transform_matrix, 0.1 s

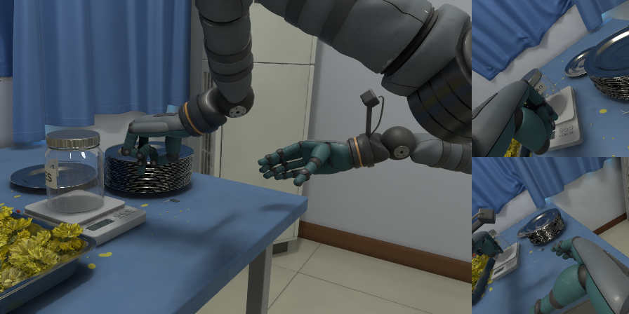R 436 212 98, -19 89 -42, 98 21 0, 96, tips 15 -12 123, 21 106 124, 4 107 125, -13 106 122, -28 105 102. L 463 469 103, 19 31 -93, -49 -79 -37, 0, tips 21 -44 80, 18 -47 124, 6 -44 74, -10 -40 66, -22 -38 60. Camera -251 512 316, 93 -28 -25, -28 -96 5
right matrix: -0.088 0.978 -0.189 0.436 0.411 0.209 0.888 0.212 0.908 0.001 -0.420 0.098; gripper: 0.096; thumb: 0.015 -0.012 0.123; index: 0.021 0.106 0.124; middle: 0.004 0.107 0.125; ring: -0.013 0.106 0.122; little: -0.028 0.105 0.102
left matrix: 0.848 -0.494 0.192 0.463 -0.530 -0.788 0.313 0.469 -0.003 -0.367 -0.930 0.103; gripper: 0.000; thumb: 0.021 -0.044 0.080; index: 0.018 -0.047 0.124; middle: 0.006 -0.044 0.074; ring: -0.010 -0.040 0.066; little: -0.022 -0.038 0.060

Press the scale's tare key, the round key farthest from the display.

right matrix: -0.089 0.978 -0.189 0.436 0.409 0.209 0.888 0.212 0.908 0.001 -0.419 0.099; index: 0.021 0.107 0.124; middle: 0.004 0.106 0.125
left matrix: 0.847 -0.494 0.196 0.468 -0.532 -0.787 0.313 0.485 -0.001 -0.370 -0.929 0.067; thumb: 0.021 -0.044 0.081; index: 0.017 -0.048 0.124; ring: -0.010 -0.040 0.067
